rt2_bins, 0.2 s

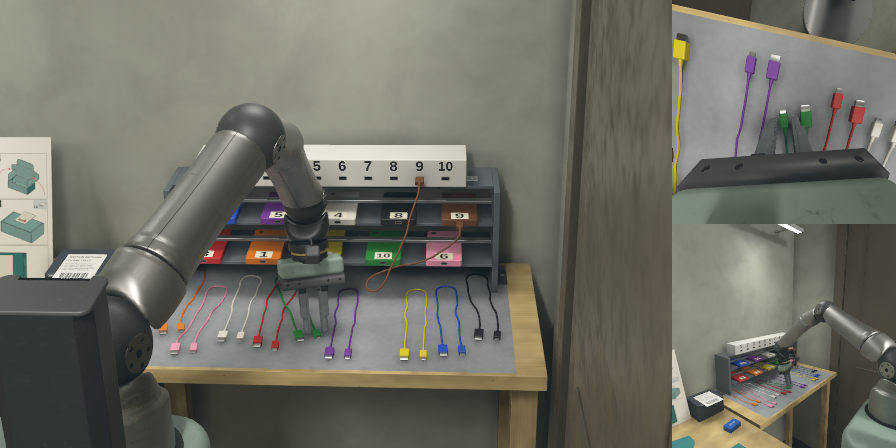R 598 -190 18, -23 -7 -97, -29 96 0, 20. Camera -1126 -412 978, 91 9 -40, 9 -100 -3

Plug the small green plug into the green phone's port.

0 128 128 126 128 128 128 255
